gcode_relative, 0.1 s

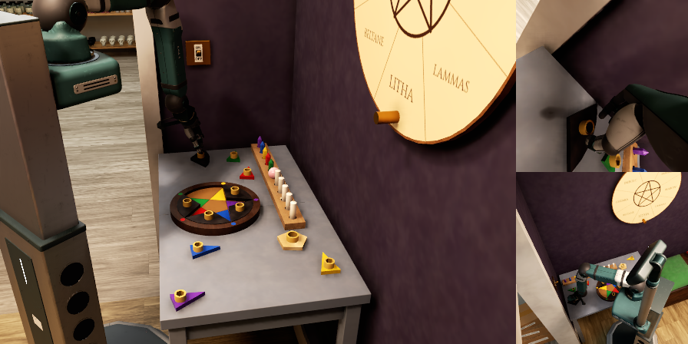R 571 116 52, 16 -29 -95, 79 62 -6, 23, tips 15 21 124, 15 74 125, 6 43 74. Base. Camera -519 -1061 782, 68 57 -46, 64 -77 1

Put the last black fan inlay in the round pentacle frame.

G91 G1 X0.3 Y0.1 Z-4.9 A0.0 B0.0 C0.0 S22.4
